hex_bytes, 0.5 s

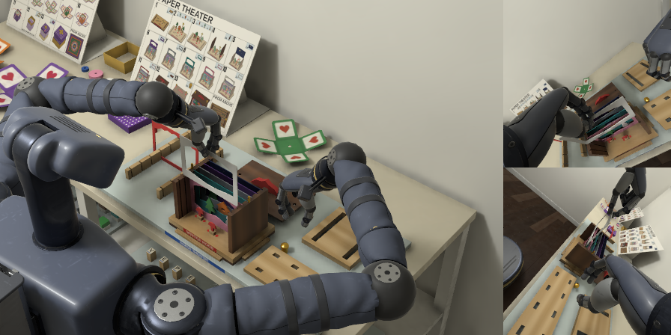R 88 1072 1175, 0 100 0, -74 0 67, 28, tips 15 25 125, 24 68 126, 6 68 125, -10 40 66, -22 39 59. L -101 990 1299, 6 100 7, -67 9 -74, 0, tips 14 -40 124, 23 -53 125, 6 -52 125, -10 -43 56, -22 -41 51. Base. Camera 2066, 0 62 78, 100 1 0

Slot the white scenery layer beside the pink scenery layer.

800800800800800800B418008008008008008008008008008008008008008008007EF7FB8D27C38137FFFFF800800800800800800800800800800800800800800800800800800
